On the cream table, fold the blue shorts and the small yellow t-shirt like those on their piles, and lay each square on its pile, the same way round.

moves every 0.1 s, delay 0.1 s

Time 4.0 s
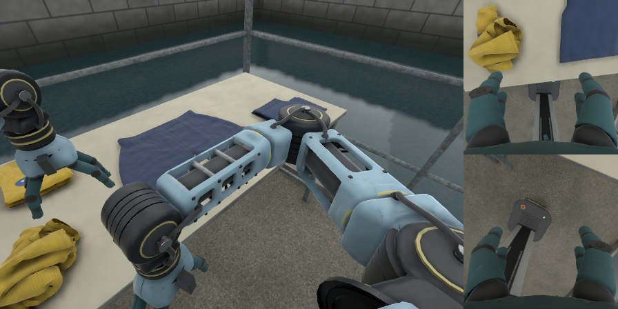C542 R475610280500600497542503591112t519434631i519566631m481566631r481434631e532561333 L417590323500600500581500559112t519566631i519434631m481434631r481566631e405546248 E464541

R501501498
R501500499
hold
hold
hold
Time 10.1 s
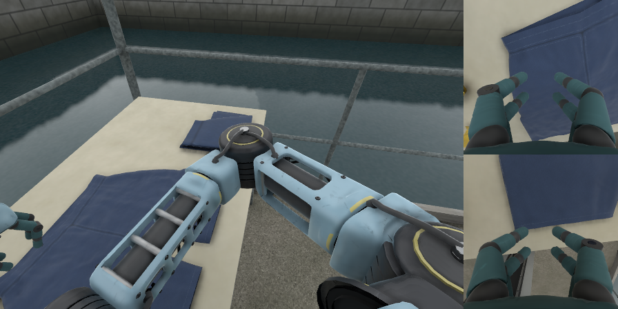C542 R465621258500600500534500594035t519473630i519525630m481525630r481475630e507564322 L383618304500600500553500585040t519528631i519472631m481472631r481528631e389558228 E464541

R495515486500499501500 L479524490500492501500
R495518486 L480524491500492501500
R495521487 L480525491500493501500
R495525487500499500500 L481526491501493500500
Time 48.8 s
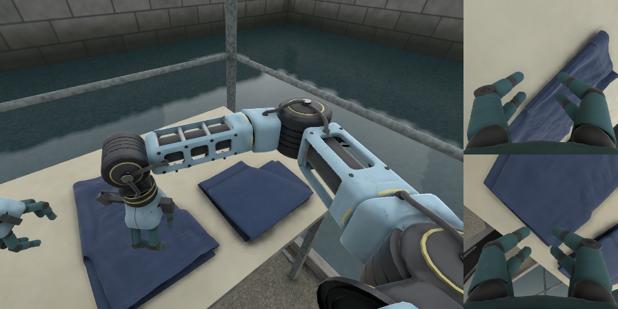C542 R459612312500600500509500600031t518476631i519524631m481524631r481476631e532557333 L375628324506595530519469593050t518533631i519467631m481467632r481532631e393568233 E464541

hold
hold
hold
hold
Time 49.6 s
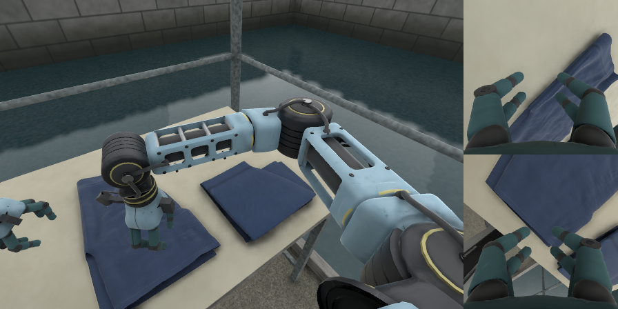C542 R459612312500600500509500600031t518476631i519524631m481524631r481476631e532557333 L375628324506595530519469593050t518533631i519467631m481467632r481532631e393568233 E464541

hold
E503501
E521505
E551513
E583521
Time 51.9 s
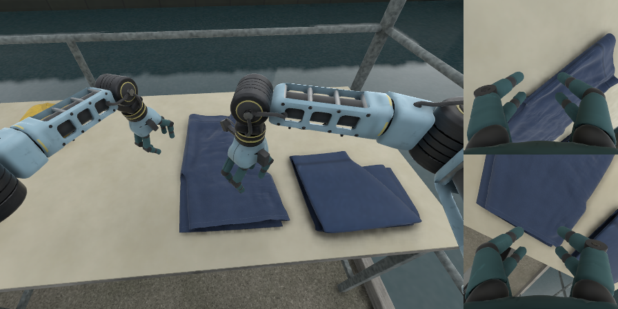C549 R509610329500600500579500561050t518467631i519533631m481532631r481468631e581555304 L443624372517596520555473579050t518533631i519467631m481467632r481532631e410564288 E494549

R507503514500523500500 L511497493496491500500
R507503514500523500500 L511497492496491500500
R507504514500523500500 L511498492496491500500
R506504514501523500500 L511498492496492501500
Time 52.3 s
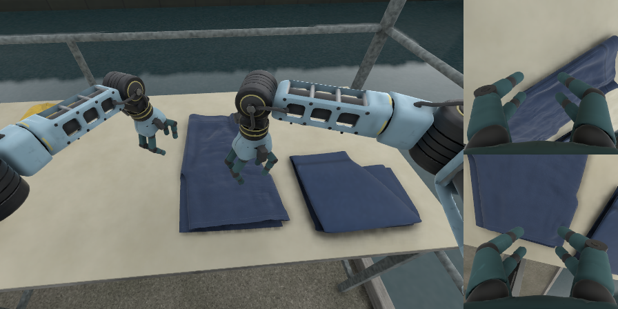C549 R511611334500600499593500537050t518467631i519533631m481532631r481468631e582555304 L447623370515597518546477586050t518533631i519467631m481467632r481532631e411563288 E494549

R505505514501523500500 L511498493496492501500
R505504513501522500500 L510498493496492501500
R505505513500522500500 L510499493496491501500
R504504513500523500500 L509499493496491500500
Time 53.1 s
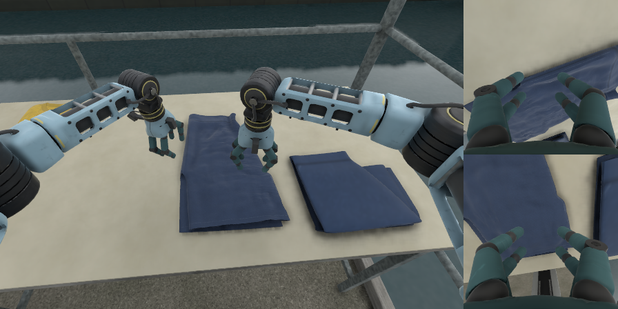C549 R514615343500600500599500484050t518467631i519533631m481532631r481468631e580557304 L453623366511599512527486595050t518533631i519467631m481467632r481532631e415562290 E494549

R501506512500523500500 L509500493497493501500
R501507512501522500500 L509500493497493501500
R501507512501522500500 L509501493498494502500
R501507511501522500500 L509502494498494502500
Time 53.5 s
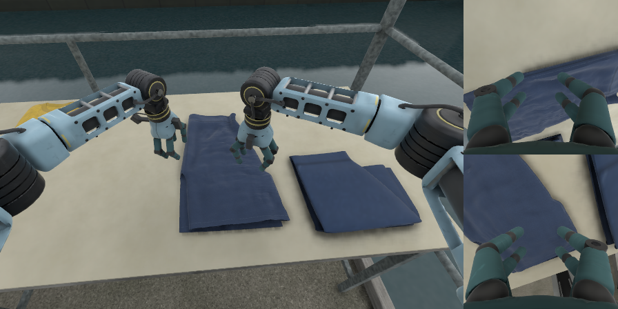C549 R514617348500600500591500459050t518467631i519533631m481532631r481468631e578558305 L456623364508599509519490598050t518533631i519467631m481467632r481532631e417562291 E494549

R501507511500523500500 L509503494498494502500
R501508511500523500500 L509504494498493501500
R500509511500523500500 L508504494498493501500
R500510511501523500500 L508505494498493501500
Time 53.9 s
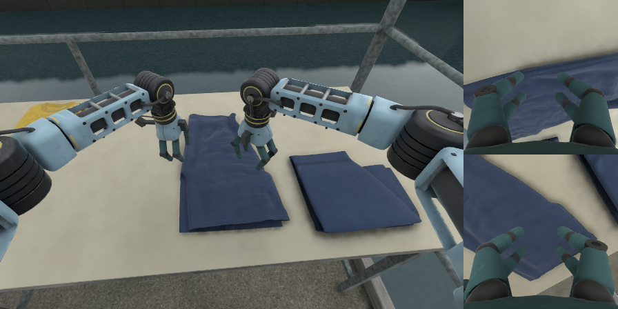C549 R514620352500600499577500436050t518467631i519533631m481532631r481468631e576560306 L459624363506600507512492599050t518533631i519467631m481467632r481532631e419562291 E494549

R500510511501523500500 L508505494497494502500
R501510511501523500500 L508505494497494502500
R501511510501523500500 L508506494498494502500
R501511510500523500500 L508506494498493501500
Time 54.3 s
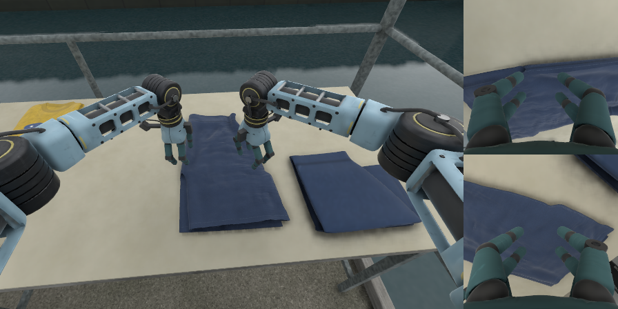C549 R514624356500600500557500418050t518467631i519533631m481532631r481468631e573561306 L462626361503600504505496600050t518533631i519467631m481467632r481532631e421563292 E494549

R499512509500522500500 L508507494498493501500
R499511510500522500500 L507507494498493501500
R499512510501522500500 L507508495498494502500
R499512509501522500500 L507508495498494502500
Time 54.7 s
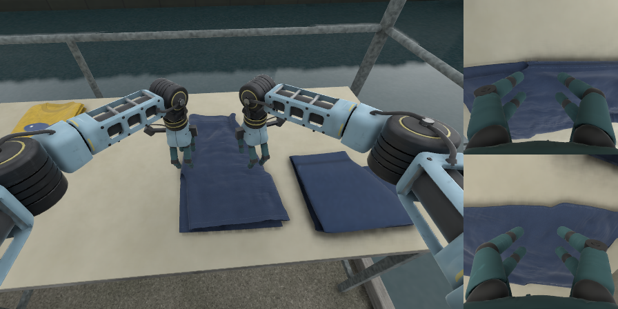C549 R514628360500600499533500406050t518467631i519533631m481532631r481468631e569563306 L464629360502600502497498600050t518533631i519467631m481467632r481532631e424564293 E494549

R499511507501519500500 L506507495498495501500
R499508505501515500500 L504505496499496501500
R500504503500509500500 L502503497
hold
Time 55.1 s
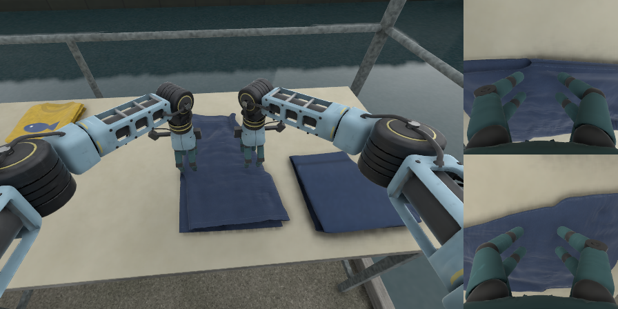C549 R514632363500600500512500401050t518467631i519533631m481532631r481468631e566565306 L466632358500600500491500600050t518533631i519467631m481467632r481532631e426565293 E494549

R500500499500501500500
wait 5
R499498498 L500499498
hold
hold
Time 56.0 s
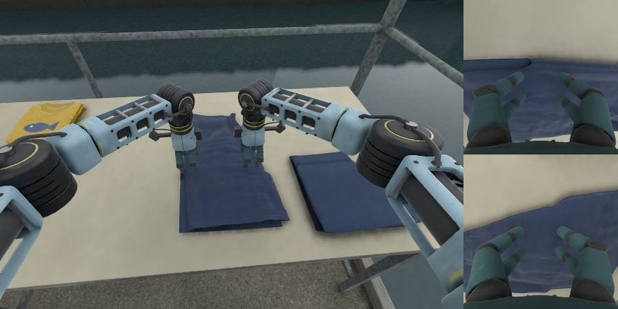C549 R514632363500600500510500401050t518467631i519533631m481532631r481468631e565566307 L466632358500600500491500600050t518533631i519467631m481467632r481532631e427565293 E494549

hold
hold
R500503499 L501503499
R500508499 L502507499
R499513499 L503513499
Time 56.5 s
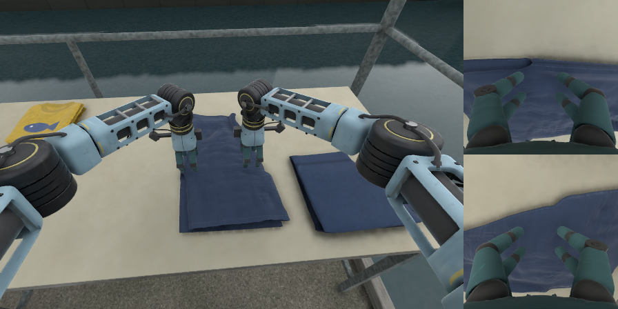C549 R514632363500600500510500401050t518467631i519533631m481532631r481468631e565565307 L466632358500600500491500600050t518533631i519467631m481467632r481532631e427565293 E494549

R499517498 L503517499
R499517498 L502518499
R499516498 L502516498
R500513499 L501513499
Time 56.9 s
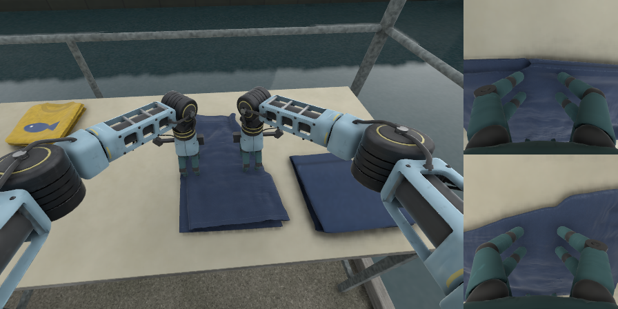C549 R513638363500600500510500401050t518467631i519533631m481532631r481468631e564568306 L467638359500600500491500600050t518533631i519467631m481467632r481532631e429568293 E494549

R500511499 L501511498
R500509499 L500509498
R500507498 L500507498
R500505498 L499505499
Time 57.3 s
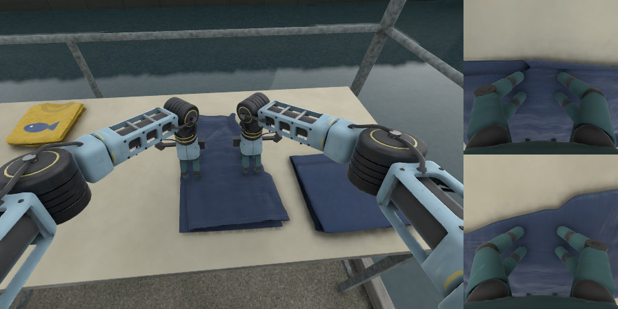C549 R513642363500600500510500401050t518467631i519533631m481532631r481468631e562570306 L468642358500600500491500600050t518533631i519467631m481467632r481532631e431570293 E494549

hold
Rm500501500 L499503499
R500502499t500501500 Lm500499499r500501500
hold
Ri500501500 Lt501500499
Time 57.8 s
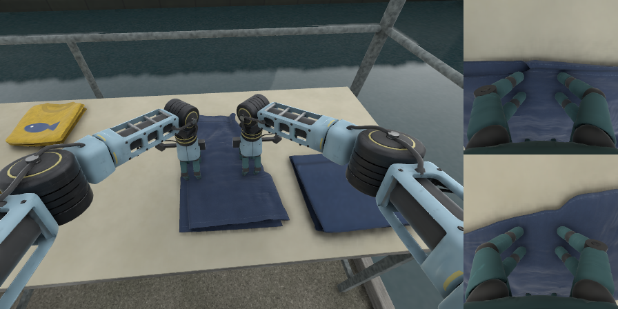C549 R513642364500600500510500401050t518466631i519532631m481532631r481467631e562570306 L468643359500600501491499600050t518533631i519467631m481467631r481533631e431570293 E494549

R500502499
Rt501501499m500502500
Rt500505500i500495500m500495500r500505500 Lt500496501i500505500m500504501r500495501
hold
Rt500505500 Lt500496501m500504501r500495500
Rt500505500i500495500m500495500r500505500 Lt500495500i500505500m500505500r500494500
Rt500505500i500495500m500495500r500505500 Lt500495500i500506500m500505500r500494500
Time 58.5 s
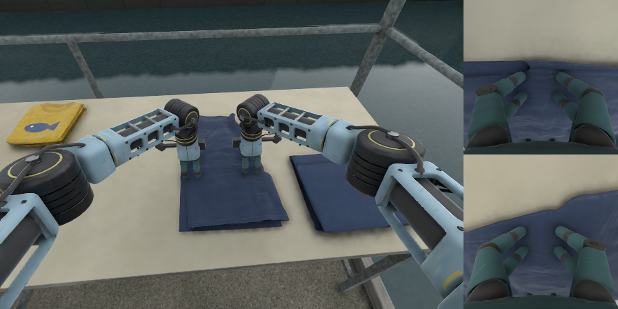C549 R513642364500600500510500401043t518470631i519530631m481529631r481470631e562570306 L468642359500600501491499600045t519530631i519470631m481469631r481530632e431570294 E494549

Rt500505500i500495500m500495500r500505500 Lt500495500m500505500
Rt500505500i500495500m500495500r500505500 Lt500495500i500506500m500505500r500494500
Rt500505500i500495500m500495500r500505500 Lt500495500i500506500m500505500r500494500
Rt500505500i500495500m500495500r500505500 Lt500495500i500506500m500505500r500494500
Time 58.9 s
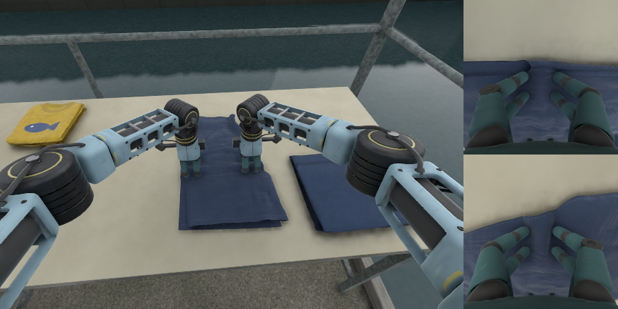C549 R513642364500600500510500401034t519475631i519525631m481526631r481474631e562570306 L468642359500600501491499600036t519526631i519474631m481473631r481525632e431570294 E494549

Rt500505500i500495500m500495500r500505500 Lt500494500i500506500m500505500r500494500
Rt500505500i500495500m500495500r500505500 Lt500494500i500506500m500505500r500494500
Rt500505500i500495500m500495500r500505500 Lt500494500i500506500m500505500r500494500
Rt500505500i500495500m500495500r500505500 Lt500494500i500507500m500505500r500494500
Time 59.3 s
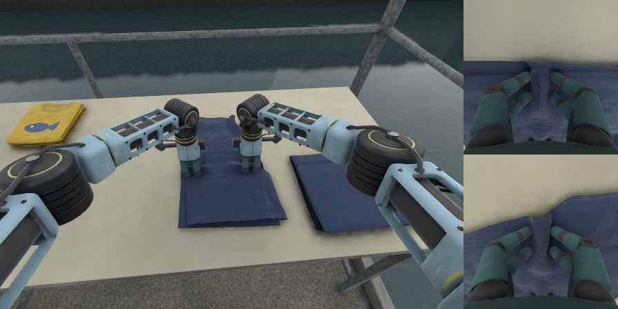C549 R513642364500600500510500401025t519480631i519521631m481522631r481479631e562570306 L468642359500600501491499600025t519520631i519479632m481477631r481520632e431570294 E494549

Rt500506500i500495500m500501500r500505500 Lt500494500i500507500m500505500r500494500
Rt500506500i500495500r500505500 Lt500494499i500507499m500505500r500494499
Rt500506500i500497500m500502500r500505500 Lt500494499i500507499m500505500r500493499
Rt500507500i500499500r500505500 Lt500494500i500508499m500506500
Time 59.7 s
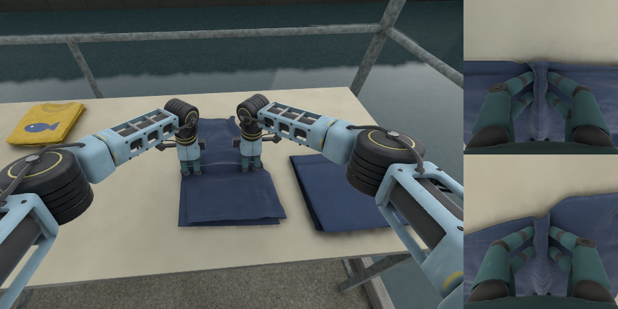C549 R513642364500600500510500401017t519485632i519518631m481520631r481483631e562570306 L468642359500600501491499600015t519515632i519484632m481482631r481515632e432570294 E494549

Rt500507499r500505500 Lt500494500r500494500
Rt500507499r500505500 Lt500499500i500503499m500507500r500493500
Rt500508499r500506500 Lm500502499r500493499
Rt500503499 Lt500491496i500512495m500511496r500490495
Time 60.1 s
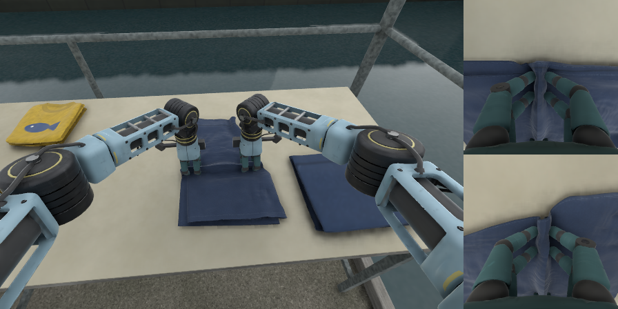C549 R513642364500600500510500401012t518490632i519519632m481521631r481487631e561570306 L468642359500600501491499600012t519513632i519485633m481483632r481513633e432570294 E494549

Rt500501499r500506499 Lt500483492i500525488m500523489r500478488
Rr500506499 Lt500476488i500535480m500534481r500468480
Rr500506499 Lt500478488i500533479m500533481r500469480
Rr500506500 Lm500531482
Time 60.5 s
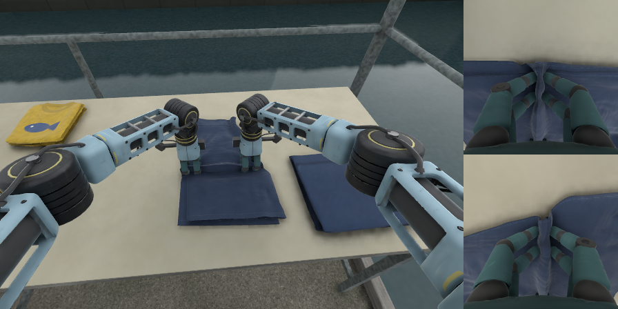C549 R513642364500600500510500401011t518491631i519519632m481521631r481491631e561570306 L468642359500600501491499600004t518509630i519489631m481487630r481508630e431570294 E494549

Rr500506500
Rr500504500
Rt500509496i500486495m500487496r500513493
Rt500517491i500474488m500474489r500524484
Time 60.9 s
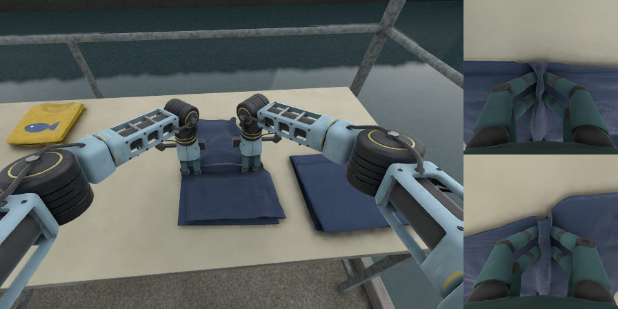C549 R513642364500600500510500400011t518491631i519519632m481522631r481494632e562570306 L468642359500600500491499600003t518509630i519489631m481488630r481507630e432570294 E494549

Rt500522487i500466481m500466483r500532477
Rr500530478
Rt501519489m500469484
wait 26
R500494499 L499494499
R500485499 L499485499
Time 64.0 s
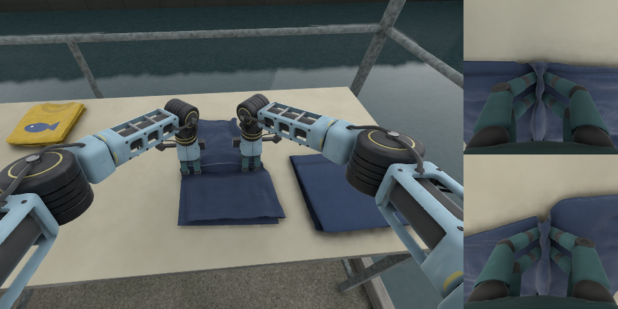C549 R513642364499600500510500401004t518495629i519515630m481518630r481496631e562570306 L468642359500600500491500600003t518509630i519489631m481488630r481507630e432570294 E494549

R500471500i500469483 L500471499
R501460499 L500460498i500532480
R501453498501500500500 L500452497
R501451497502500500500 L500450497502500500500
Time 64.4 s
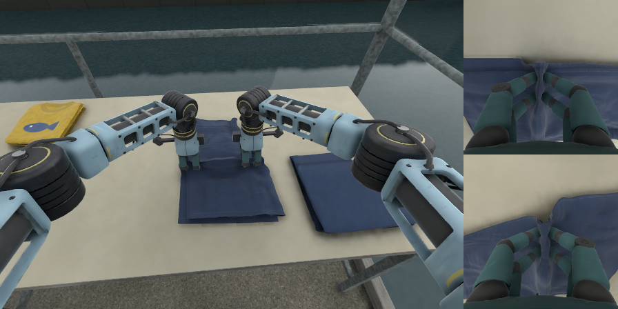C549 R513635363500600500510500401003t518495629i519515630m481517630r481496631e564567306 L468635358500600500491500600003t518509630i519490631m481488630r481507630e429567293 E494549

R500451498503500500500 L500450498503500500500
R500451499504500500500 L500452499504500500500
R500451499505500500500 L499452499505500500500
R500451499505500500500 L500452499505500500500
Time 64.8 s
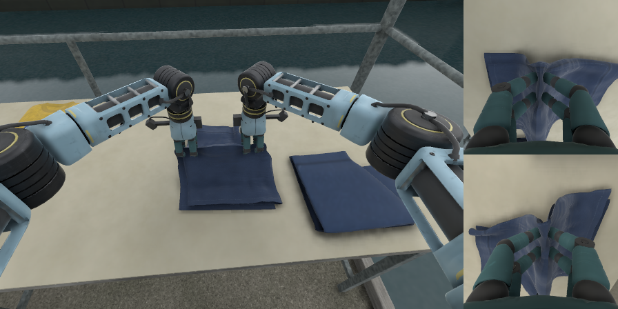C549 R513616363499600504510504401003t518495629i519515630m481517630r481496631e569558307 L468617359500600504490496599003t518509630i519490631m481488630r481507630e423558293 E494549

R500451499505500501500 L500451499505500501500
R499451500505500501500 L500451500505500501500
R500452500505501501500 L500451500506500501500
R500452500506501501500 L499452500506500500500
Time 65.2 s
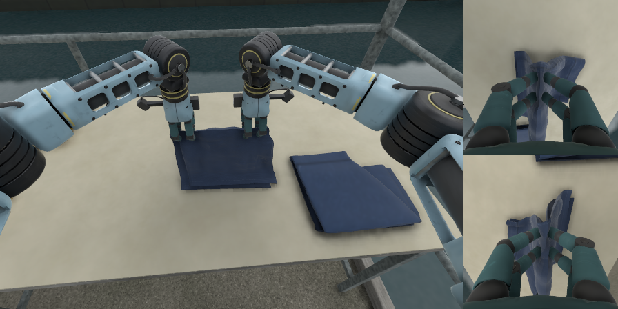C549 R513602363499600510510510401003t518495629i519515630m481517630r481496631e571553307 L468602359499600510490490599003t518509630i519490631m481488630r481507630e421552293 E494549

R500452500506500500500 L499452500505500500500
R500451501506500500500 L499452501505500500500
R500451501505500500500 L500451501505500501500
R500451502505500501500 L500451502506500501500
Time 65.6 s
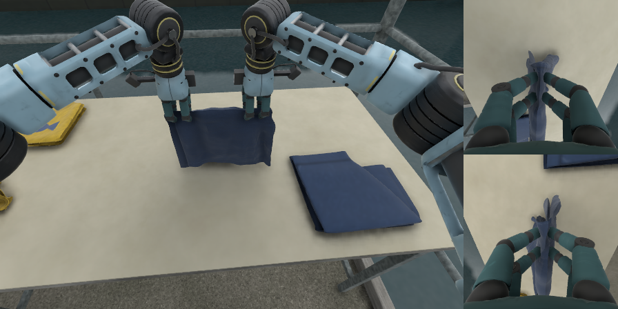C549 R513586364498599516510517402003t518495629i519515630m481517630r481496631e572546306 L467586360499599516491484598003t518509630i519490631m481488630r481508630e420545292 E494549

R500452502506500501500 L500451502506500501500
R500453502506500500500 L500453502506500501500
R500459501505500500500 L500460501505500501500
R500468500504500500500 L500469500504500500500
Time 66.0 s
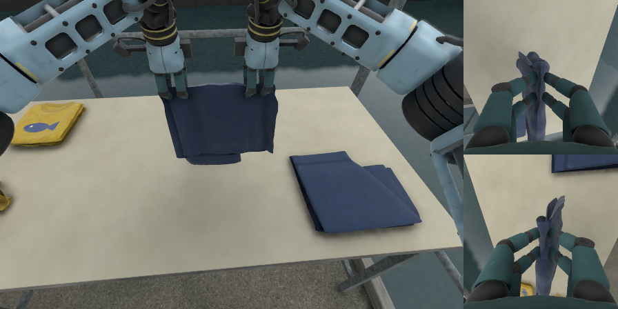C549 R513570365497597523510523403003t518495629i519515630m481517630r481496631e571539306 L467570361498597522491477597003t518509630i519490631m481489630r481508630e422538291 E494549

R499481500 L499481500
R499491499 L499491499
hold
hold
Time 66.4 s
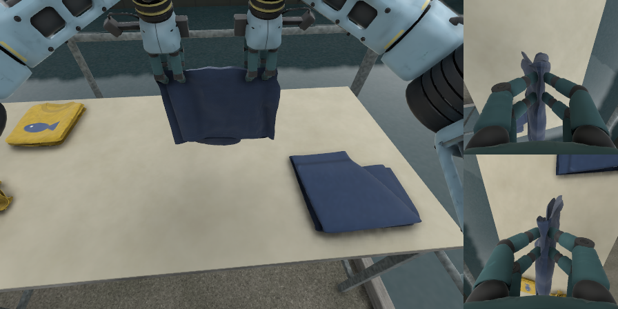C549 R513562366497597526510526404003t518495629i519515630m481517630r481496631e569535305 L467562362498597526491474596003t518509630i519490631m481489630r481508630e423534291 E494549

hold
L500499498
hold
hold
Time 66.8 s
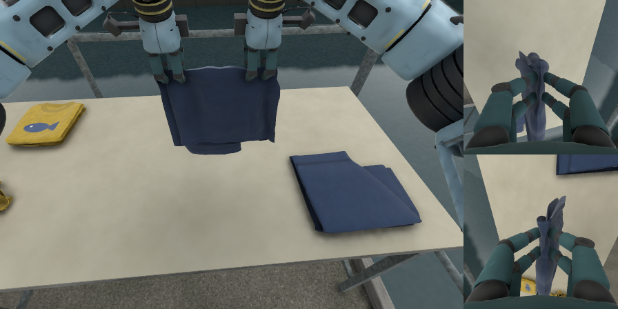C549 R513562366497597526510526404003t518495629i519515630m481517630r481496631e569535305 L467562362498597526491474596003t518509630i519490631m481489630r481508630e423534291 E494549

hold
hold
hold
hold
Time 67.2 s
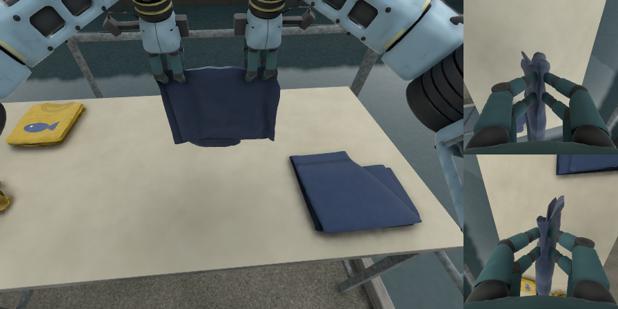C549 R513562366497597526510526404003t518495629i519515630m481517630r481496631e570535305 L467562362498597526491474596003t518509630i519490631m481489630r481508630e423534291 E494549

hold
hold
hold
hold
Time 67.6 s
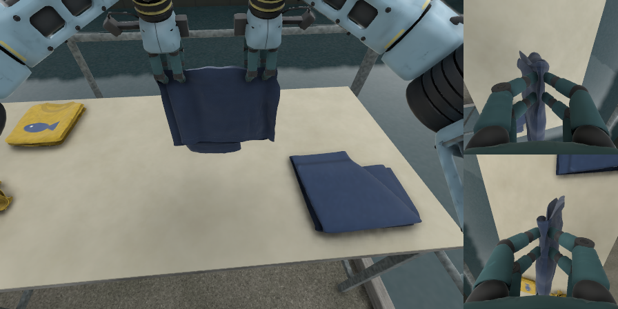C549 R513562366497597526510526404003t518495629i519515630m481517630r481496631e569535305 L467562362498597526491474596003t518509630i519490631m481489630r481508630e423534291 E494549

hold
hold
hold
hold
